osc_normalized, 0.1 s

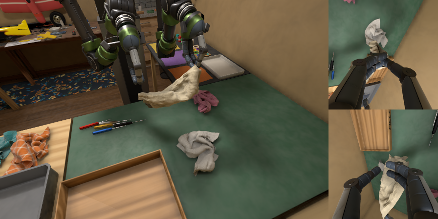R 566 -17 339, 47 0 -88, -88 0 -47, 11, tips 0 -14 145, 12 14 146, -12 14 146. L 566 187 350, 49 0 -87, 84 29 46, 0, tips 0 3 144, 12 0 145, -12 -6 148. Base. Camera 985 -63 600, -69 21 -70, 32 95 -4

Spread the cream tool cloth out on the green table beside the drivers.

[-0.006, -0.071, 0.014, 0.000, 0.000, 0.000, 0.47, 0.000, 0.015, -0.001, 0.000, -0.010, -0.003, 0.000, -0.014, 0.004, -0.006, -0.078, 0.039, 0.006, -0.011, -0.008, 0.99, 0.000, 0.000, 0.000, 0.000, 0.000, 0.000, 0.000, 0.000, 0.000, 0.000, 0.000, 0.000]
